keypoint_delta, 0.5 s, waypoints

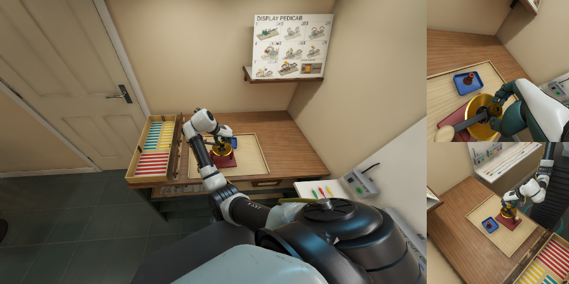R 45 551 497, 0 100 0, 88 0 48, 28, tips 12 25 124, 24 68 125, 6 69 124, -9 40 58, -21 41 52. Camera 1551, 0 74 67, 100 0 0

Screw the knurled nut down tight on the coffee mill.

R501500500535499471463499530t502499500i500502500m500501501r499501507l500499504
